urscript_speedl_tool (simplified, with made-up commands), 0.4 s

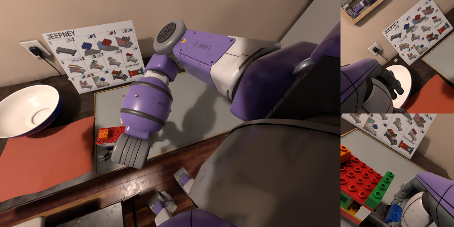R -115 462 158, 0 100 2, -13 -2 99, 26, tips 15 26 124, 24 67 125, 7 67 125, -10 43 56. L -510 229 60, 0 100 0, 19 0 -98, 24, tips 15 -27 124, 24 -67 126, 7 -66 125, -10 -40 66. Base. Head -41 61. Camera 547, 0 87 48, 100 0 0

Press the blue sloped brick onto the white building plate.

right: speedl(in_tool([0.000, 0.000, 0.010, 0.00, 0.00, 0.00]), a=5)
right: rq_move(226)
right: set_thumb([0.000, 0.000, 0.000])
right: set_index([0.000, 0.000, 0.000])
right: set_middle([0.000, 0.000, 0.000])
right: set_ring([0.000, 0.000, 0.000])
left: speedl(in_tool([0.000, 0.000, 0.000, 0.00, 0.00, 0.00]), a=5)
left: rq_move(190)
left: set_thumb([0.000, 0.000, 0.000])
left: set_index([0.000, 0.000, 0.000])
left: set_middle([0.000, 0.000, 0.000])
left: set_ring([0.000, 0.000, 0.000])
set_base([0.000, 0.000, 0.000])
set_head([0.00, 0.00])
